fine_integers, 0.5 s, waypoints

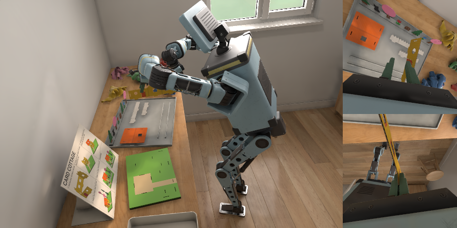R 375 -81 219, -37 -10 -93, 49 -87 -10, 1. L 594 105 252, 36 -5 -93, 43 -88 21, 30. Base. Camera -99 1396 1036, 30 -77 -57, -95 -30 -10
37452,-8052,21868,29698,8146,-6067,138,59423,10510,25236,28785,7123,5141,2993,0,0,0

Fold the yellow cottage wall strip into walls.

37046,-7745,21885,28638,8266,-5569,0,61205,14044,26148,30731,8626,5449,2993,-8,8,0
